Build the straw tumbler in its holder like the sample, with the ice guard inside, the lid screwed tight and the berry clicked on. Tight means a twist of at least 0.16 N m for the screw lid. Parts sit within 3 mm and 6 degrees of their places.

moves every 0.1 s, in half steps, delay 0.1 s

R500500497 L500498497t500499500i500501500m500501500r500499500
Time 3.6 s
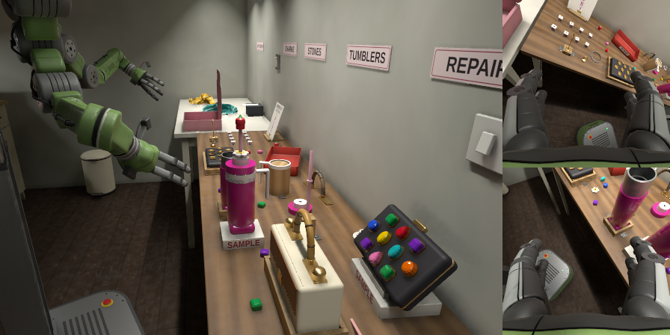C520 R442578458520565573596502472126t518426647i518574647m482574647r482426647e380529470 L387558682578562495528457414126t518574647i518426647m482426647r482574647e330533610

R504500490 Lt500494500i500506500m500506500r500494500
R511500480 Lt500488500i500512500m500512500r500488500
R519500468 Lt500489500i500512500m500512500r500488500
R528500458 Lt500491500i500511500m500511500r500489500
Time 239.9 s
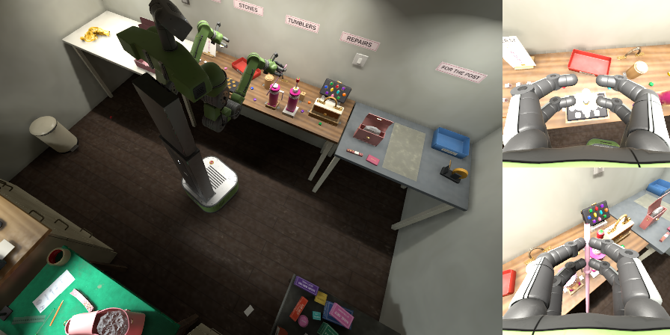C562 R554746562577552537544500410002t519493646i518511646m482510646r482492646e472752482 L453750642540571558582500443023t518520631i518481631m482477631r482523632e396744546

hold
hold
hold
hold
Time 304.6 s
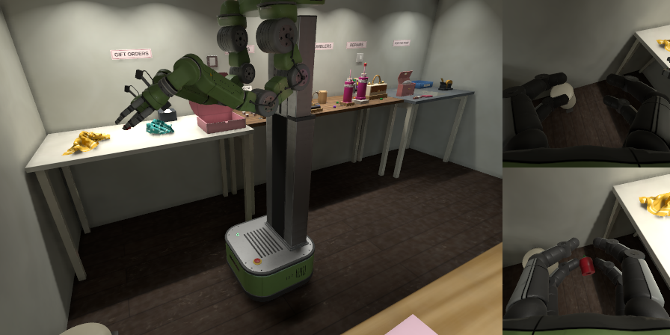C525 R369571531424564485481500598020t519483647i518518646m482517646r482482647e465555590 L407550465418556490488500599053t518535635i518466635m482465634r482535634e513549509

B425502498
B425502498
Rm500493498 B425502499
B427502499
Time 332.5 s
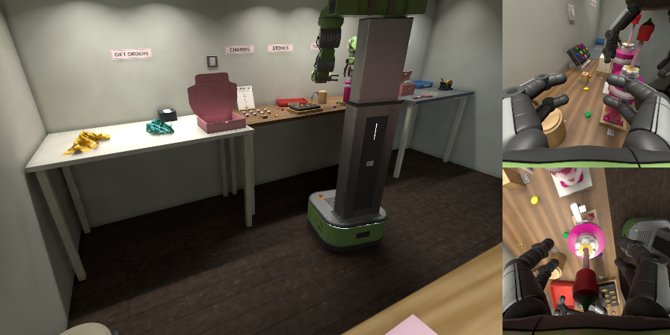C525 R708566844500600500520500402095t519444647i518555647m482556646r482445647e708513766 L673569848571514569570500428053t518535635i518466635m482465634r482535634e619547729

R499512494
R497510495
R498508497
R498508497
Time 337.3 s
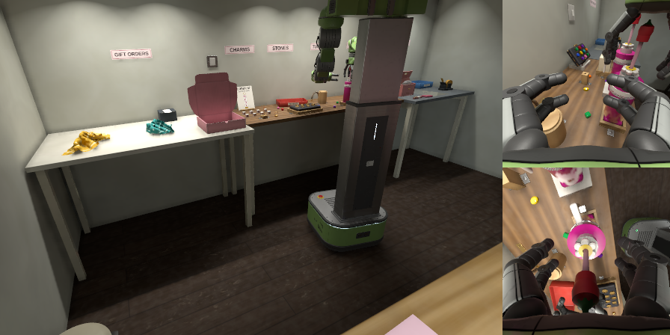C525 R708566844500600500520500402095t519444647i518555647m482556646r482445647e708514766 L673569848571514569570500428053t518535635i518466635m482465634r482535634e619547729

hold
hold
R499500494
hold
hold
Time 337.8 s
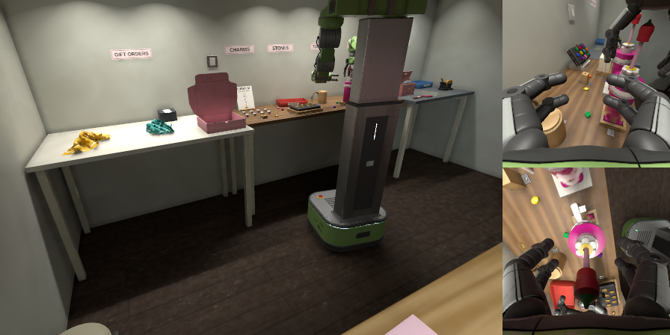C525 R708566844500600500520500402095t519444647i518555647m482556646r482445647e708513766 L673569849571514569570500428053t518535635i518466635m482465634r482535634e619547729

R498478497501496497500t500498500i500502500m500502500r500498500 L495494491499498503500t500502502i500497503m500497503r500503503
R498456497502492492500r500497500 L491488489496494505500t500506509i500491511m500492511r500508511
R497438495505490488500i500502500m500502500 L487482482494492506500t500513512i500489511m500489511r500511511
R496434493505488485500 L485478479492492507500t500515509i500486508m500486508r500514508
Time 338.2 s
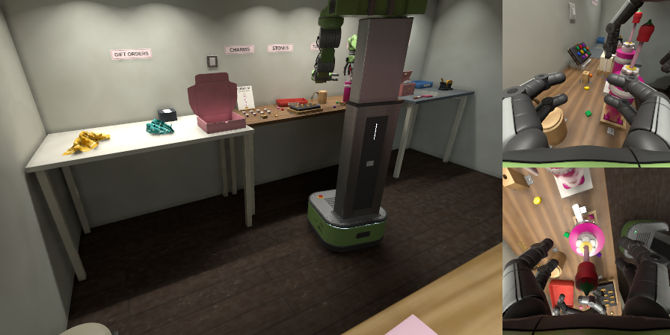C525 R708562844503600501522500403098t519443647i518557647m482557646r482443647e707511766 L673568848570516570571500429060t518538638i518461639m482461639r482539639e619548727

R496432489506482483500 L481478476491490508500m500490503
R493436488507478480500e477482488 L480478474489488509500t500505500i500494501e500496488
R491446484508474479500 L481482472489488509500
R490456483509472481500 L482482473489488509500
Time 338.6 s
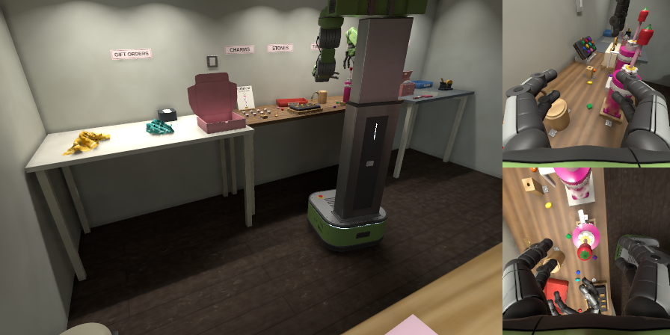C525 R707548843514599506534501406099t519442647i518557647m482558646r482442647e703505764 L669564844563525573576500435088t518552647i518448647m482448647r482552647e619548721

R491466480509472481500 L483486471488488507500
R490470478512472481500 L483484471490488506500
R492474475512470481500 L483488468490488506500
R494478471512470481500 L482488466490488506500
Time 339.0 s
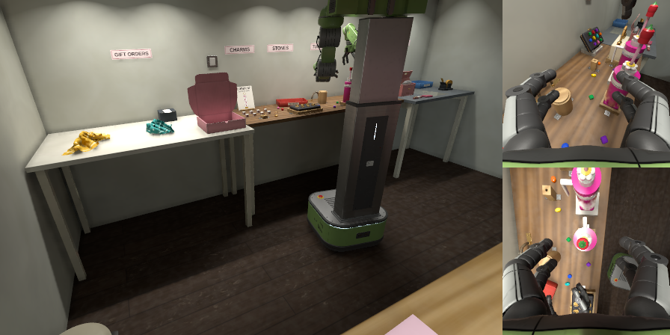C525 R706540840526595518553502415099t519442647i518557647m482558646r482442647e699507756 L665561838555534576581499442089t518553646i518447647m482447647r482552647e619547714

R499480466513470483500 L481490467488488507500
R501486458512472486500 L482490469488488507500
R505490453514472485500 L482490469490488506500e502486480
R507492449515470486500e508558435 L483490468490488506500e500488488
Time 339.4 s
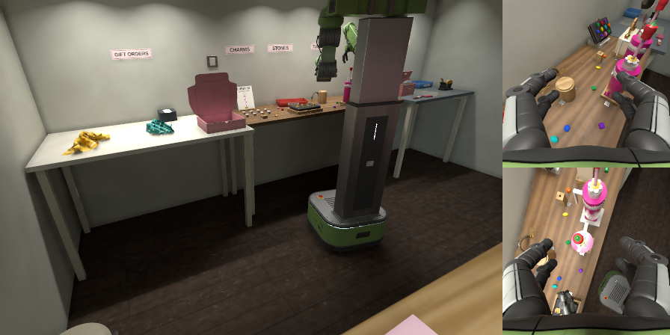C525 R705536833532588535573502431099t519442647i518557647m482558646r482442647e699517741 L660559831545544578587499450089t518553646i518447647m482447647r482552647e619545707

R508494447515470486500 L484490470491488508500e502488483
R511496447513472487500 L487492473492490507500
R509494455513476490500 L489490481493492504500
R506498466509482492500 L492496486495494503500
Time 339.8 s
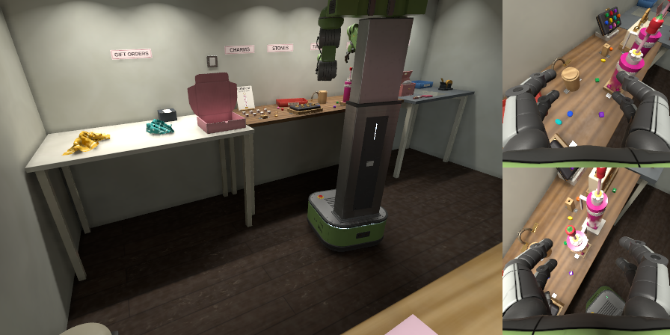C525 R707534824530581551585501447099t519442647i518557647m482558646r482442647e701526729 L657558826537550578590500457089t518553646i518447647m482447647r482552647e619544703

R503500477504488495500 L495498491497496502500
R502500487502494496500
R500502493
R499500494500498500500
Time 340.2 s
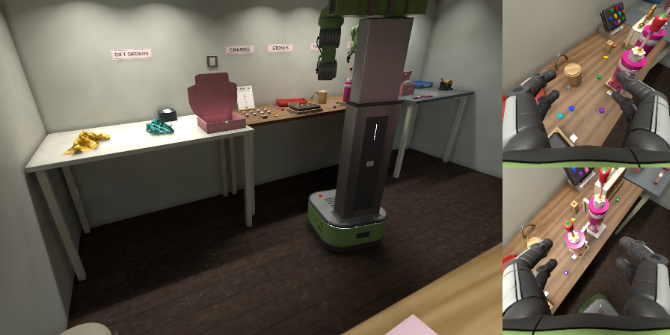C525 R708534819528577558590500456099t519442647i518557647m482558646r482442647e702531722 L656557824534553578592500460089t518553646i518447647m482447647r482552647e619543702

hold
R500498496500500500500
hold
hold
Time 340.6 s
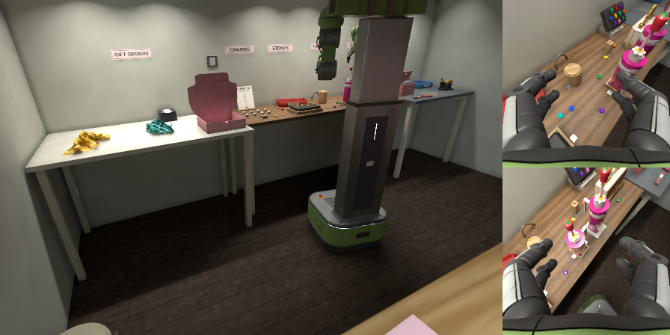C525 R708534818528577558590500457099t519442647i518557647m482558646r482442647e702532722 L656557824534553578591500460089t518553646i518447647m482447647r482552647e619543702

hold
hold
R502500499
hold
L501500497
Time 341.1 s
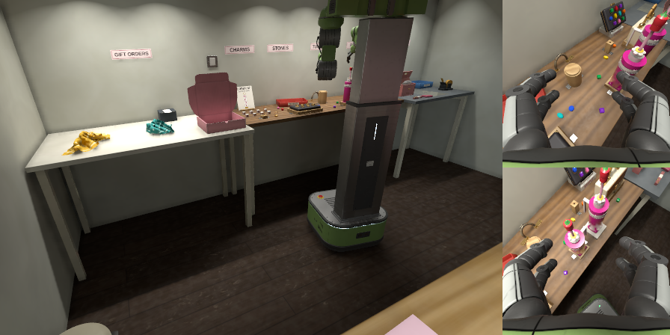C525 R708534819528577558590500457099t519442647i518557647m482558646r482442647e702532722 L656557825534553578591500460089t518553646i518447647m482447647r482552647e619543702

R499498498
hold
hold
hold
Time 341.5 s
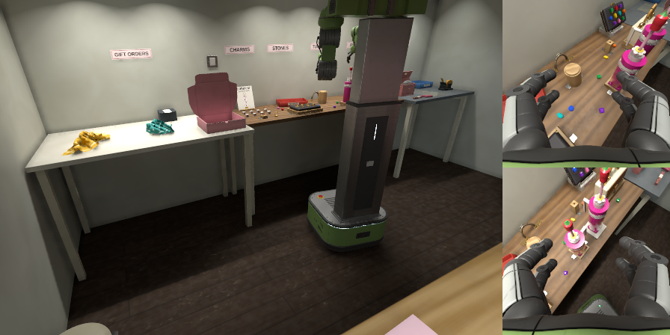C525 R708534819528577558590500457099t519442647i518557647m482558646r482442647e702532722 L656557825534553578591500460089t518553646i518447647m482447647r482552647e619543702

hold
hold
hold
hold
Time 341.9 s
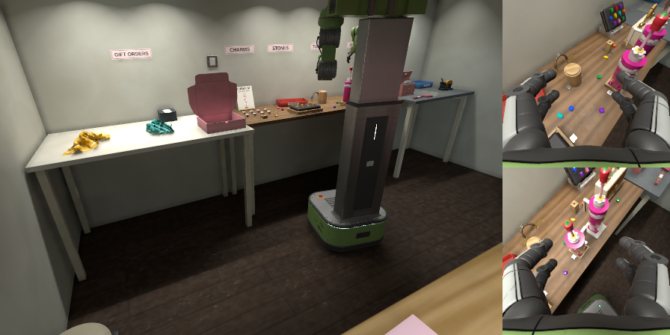C525 R708534819528577558590500457099t519442647i518557647m482558646r482442647e702532722 L656557825534553578591500460089t518553646i518447647m482447647r482552647e619543702

hold
hold
hold
hold
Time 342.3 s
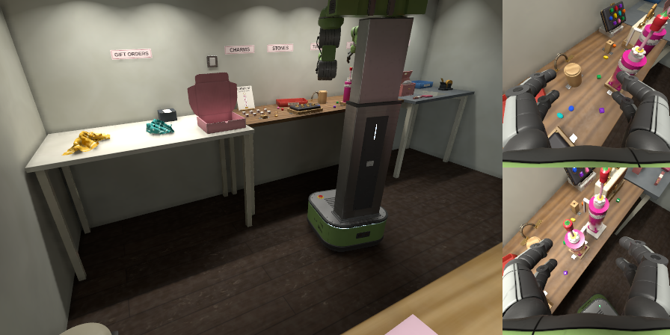C525 R708534819528577558590500457099t519442647i518557647m482558646r482442647e702532722 L656557825534553578591500460089t518553646i518447647m482447647r482552647e619543702

done
